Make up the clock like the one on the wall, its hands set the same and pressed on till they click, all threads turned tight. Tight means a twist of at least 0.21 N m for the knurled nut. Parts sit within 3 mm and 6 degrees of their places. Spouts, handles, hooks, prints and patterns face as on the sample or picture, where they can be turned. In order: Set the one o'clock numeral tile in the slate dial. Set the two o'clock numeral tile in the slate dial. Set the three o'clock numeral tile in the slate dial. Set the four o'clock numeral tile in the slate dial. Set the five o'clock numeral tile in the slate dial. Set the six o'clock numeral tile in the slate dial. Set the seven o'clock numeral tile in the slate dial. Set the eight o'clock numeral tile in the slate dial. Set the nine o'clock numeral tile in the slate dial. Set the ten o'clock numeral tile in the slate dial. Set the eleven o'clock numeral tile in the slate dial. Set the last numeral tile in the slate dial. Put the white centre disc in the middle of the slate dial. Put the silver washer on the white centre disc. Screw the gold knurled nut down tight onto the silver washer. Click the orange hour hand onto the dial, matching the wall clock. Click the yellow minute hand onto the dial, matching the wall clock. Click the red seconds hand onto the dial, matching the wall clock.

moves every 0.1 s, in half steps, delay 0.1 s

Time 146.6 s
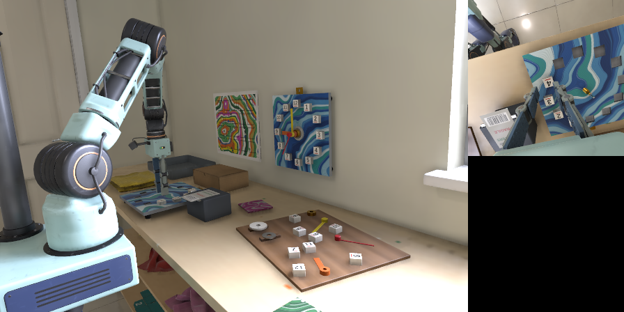C510 R430576535500600501445500583036e448465461

R599466439500542500500
R608484431498548499500
R611494428497550500500
R611500430499550502500
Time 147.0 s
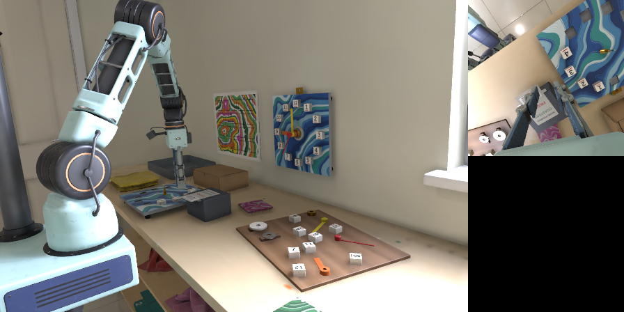C510 R451570522500600500473500596036e450456447

R611500430498550499500
R609500429498550499500
R608500431498550499500
R612500429498550499500
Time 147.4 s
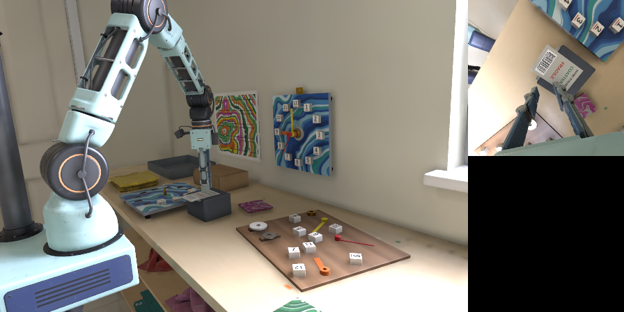C510 R475570507500600500511500599036e453453437

R611500430498550499500
R611502430498550499500
R609502429500550500500
R609500429500550500500
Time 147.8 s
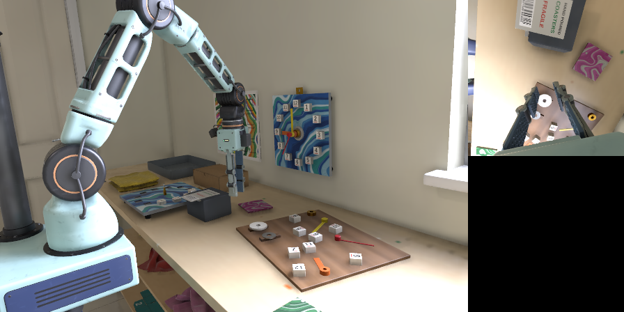C510 R500570492500600500547500588036e458453431

R611500428498550499500
R608506431498548499500
R606514434498546499500
R592528441500540497500
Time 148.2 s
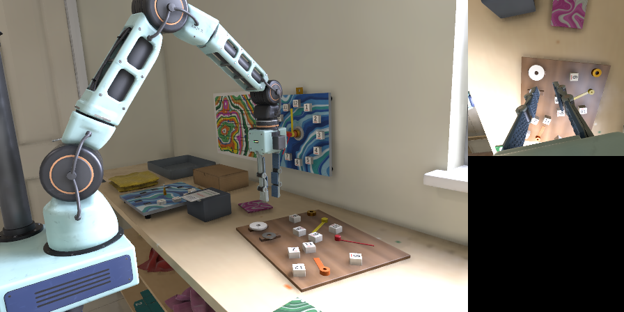C510 R524570476499600500576501565036e466456427

R577540450500532497500
R549546468498518499500
R528548484498508499500
R514538493500504497500
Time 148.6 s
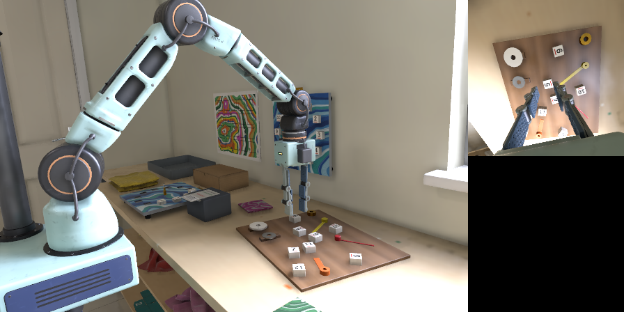C510 R538579467499600500588501548036e476462426

R504524498
hold
R499504502
hold
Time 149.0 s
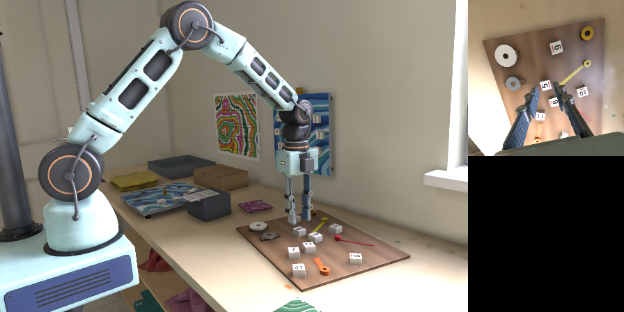C510 R540584467500600500588500547036e478465427

hold
R500510500
R500520500500498500500
R500528500
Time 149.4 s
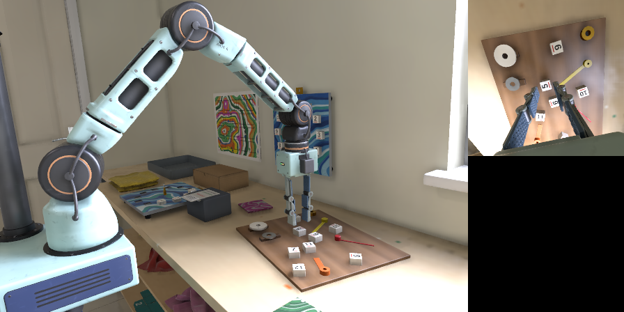C510 R539585467500600500588500547036e479465427

R500528500
R498522499
R500514500
R500508500
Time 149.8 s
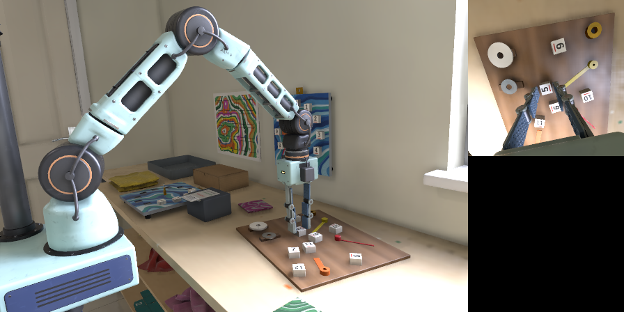C510 R539590467500600500588500548036e481467428

R500504500500500500463
hold
hold
hold
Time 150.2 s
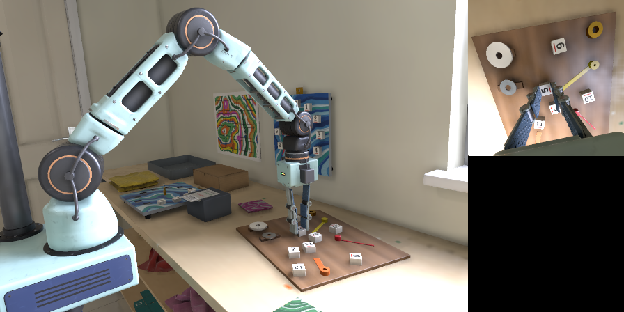C510 R539591467500600500588500548025e481468428

hold
hold
R500496500
R500478500
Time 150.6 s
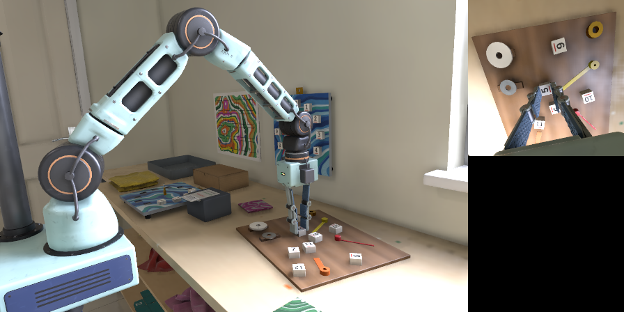C510 R539591467500600500588500548024e481468428

R497452503500502500500
R488426508500510500500
R472412516500522500500
R441418534500544500500
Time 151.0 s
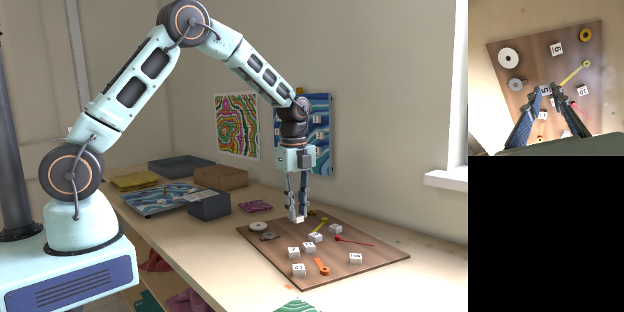C510 R538579468501600500590499543024e477464427

R411438552499564502500
R394464563499574502500
R386484567500580503500
R385496569500582503500
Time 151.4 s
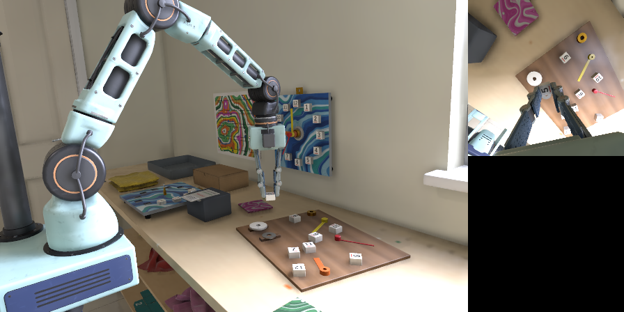C510 R518568479501600500600499496024e461454430

R385500569502582501500
R388500568500580500500
R386500567499582502500
R385500569502582501500
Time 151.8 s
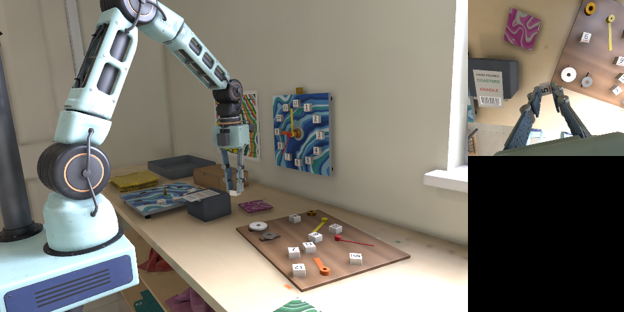C510 R492567494501600500579499439024e448450435

R386502567502582501500
R385500569502582501500
R388500568502580501500
R385500569502580501500
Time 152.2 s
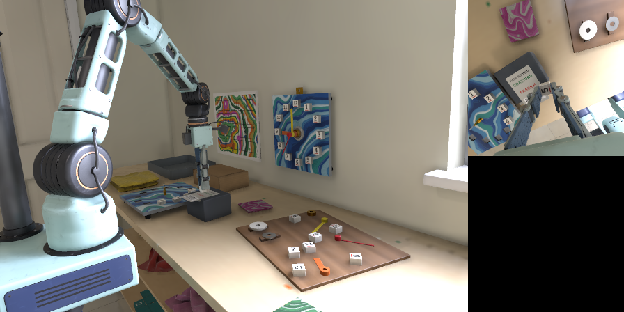C510 R467567508500600500530500405024e438449441

R383500567500582500500
R385500569500582500500
R386502567502582501500
R387506565502582501500
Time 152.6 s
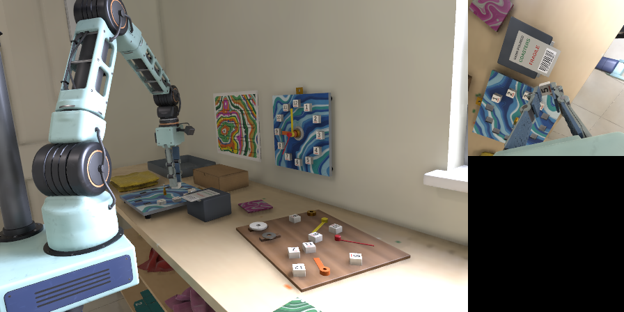C510 R445567521501600499477500403024e428452449

R391512564502578501500
R402528557503564500500
R420542548501548498500
R446550531502530501500
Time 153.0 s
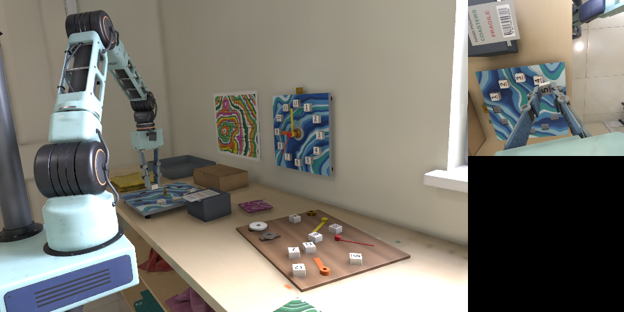C510 R419572536501600499426500433024e417458459

R473552517502516501500
R491540505
R496528502
hold
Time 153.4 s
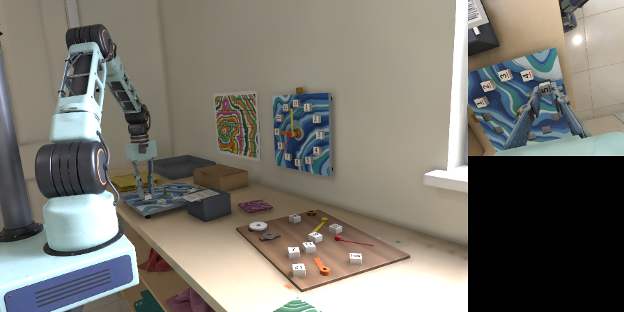C510 R413582539500600500419500441024e412464466

hold
hold
hold
R500508500
R500514500
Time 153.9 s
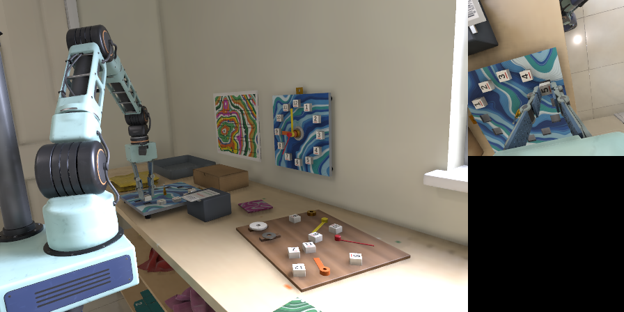C510 R413582539500600500419500441024e412464466

R498516499
R500510500
R500508500
R500508500
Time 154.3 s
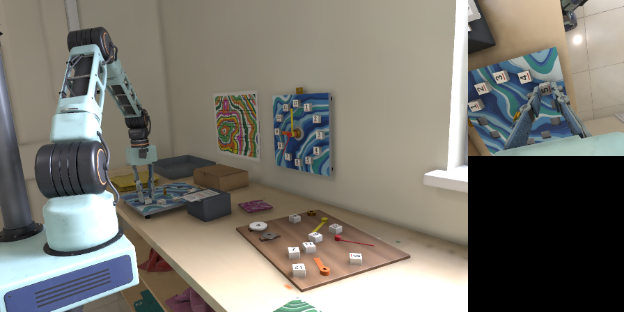C510 R413585539500600500419500441024e412465468

R500516500
R500524500
R500528500
R500530500
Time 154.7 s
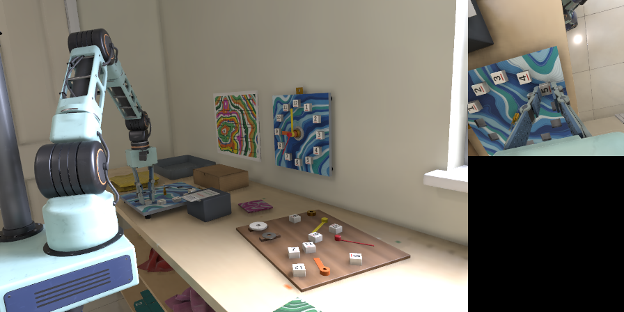C510 R413587539500600500419500441024e412466468

R500532500
hold
hold
R500516500
R500504500498500499512
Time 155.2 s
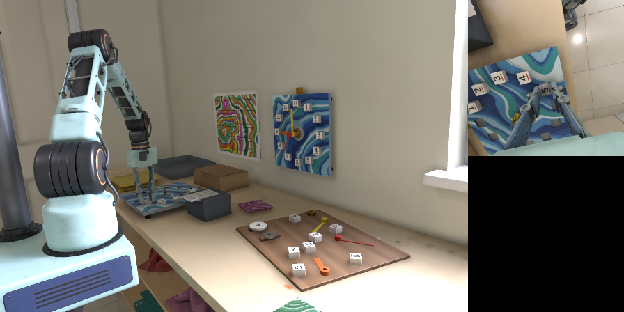C510 R413587539500600501419500441024e412466469

R500500500
hold
hold
R500496500
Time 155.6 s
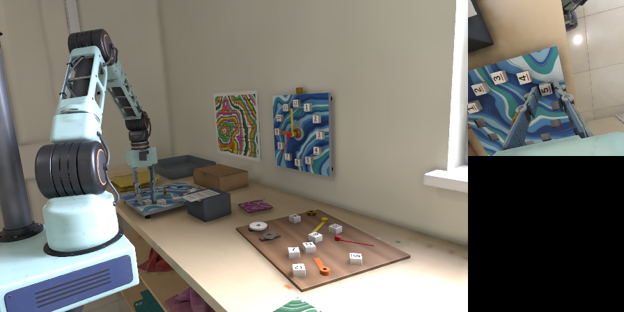C510 R413587539500600500419500441036e412466468

R500476500
R504454498
R526436490500494500500
R553430479500486500500
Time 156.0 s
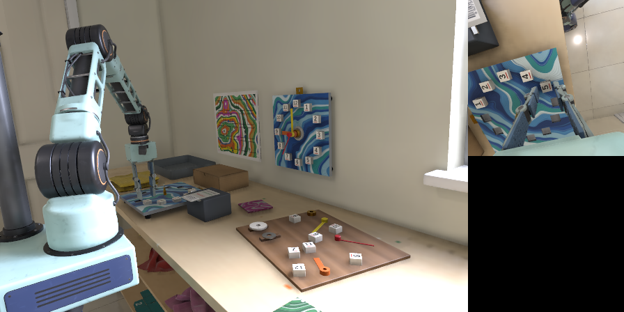C510 R413580539501600500420501441036e412464466

R586446467500474500500
R609468458499464502500
R624486452499460502500
R624496452500458500500
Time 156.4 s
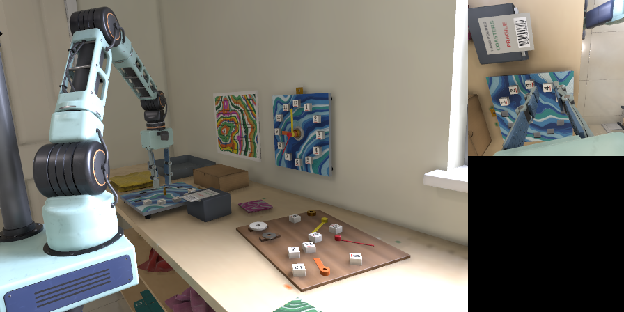C510 R434570532500600500434500425036e421457457

R623500451498458499500
R624500452498458499500
R626500450498456499500
R626500450498456499500
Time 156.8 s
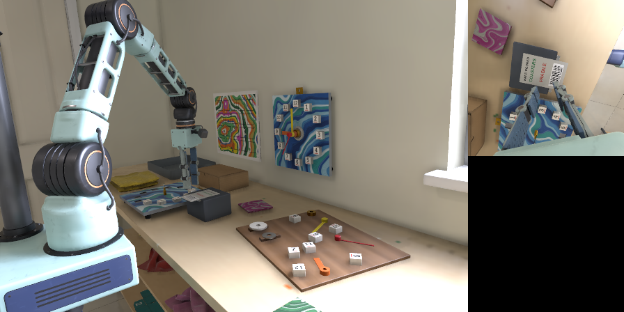C510 R461570521500600500461500408036e433454452

R624500452500458500500
R624502452500458500500
R624502452498458499500
R623500451498458499500
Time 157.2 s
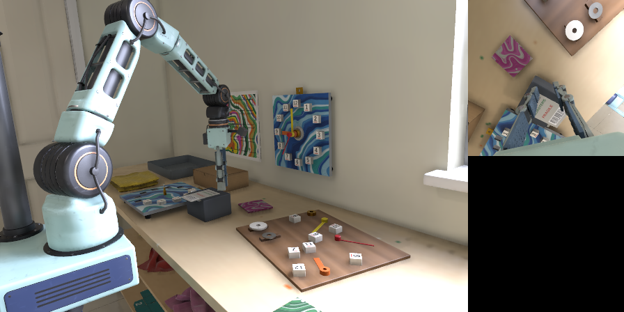C510 R489570511499600500492500400036e445455448

R624500452501456498500
R623500453501456498500
R624506452498458499500
R620512454498460499500
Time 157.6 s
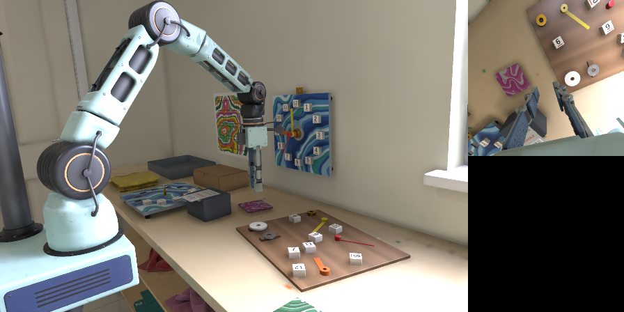C510 R516570500500600500524500403036e458459446

R607526458501464498500
R589538464501472498500
R557548477501484498500
R533550488500492497500
